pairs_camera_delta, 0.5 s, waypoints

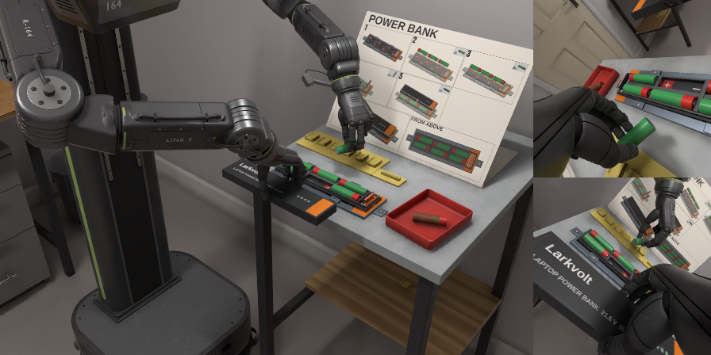R 19 17 1090, 2 83 56, 68 -42 61, 52, tips 12 8 105, 17 72 105, 3 72 105, -11 73 102, -23 67 91. L 184 -73 1259, 4 84 55, -33 -50 80, 12, tips 12 -27 105, 19 -52 105, 5 -51 105, -8 -35 48, -18 -34 43. Base. Camera 708, -2 -83 -56

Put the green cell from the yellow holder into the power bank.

R: position x=+0 y=+0 z=+0 rotation rx=+0.1 ry=-0.2 rz=-0.7 grip=-15 thumb thumb_x=+2 thumb_y=+37 thumb_z=-10 index index_x=+0 index_y=-22 index_z=-3 middle middle_x=+1 middle_y=-13 middle_z=-2 ring ring_x=+0 ring_y=-5 ring_z=+0 little little_x=+0 little_y=+0 little_z=+0 | L: position x=-40 y=+23 z=-33 rotation rx=+0.5 ry=+30.4 rz=+17.8 grip=-12 thumb thumb_x=+1 thumb_y=-13 thumb_z=-4 index index_x=-1 index_y=+5 index_z=-2 middle middle_x=+0 middle_y=+7 middle_z=-3 ring ring_x=-1 ring_y=+0 ring_z=+0 little little_x=+0 little_y=-1 little_z=+0 | base forward=+0 left=+0 turn_left=+0.0
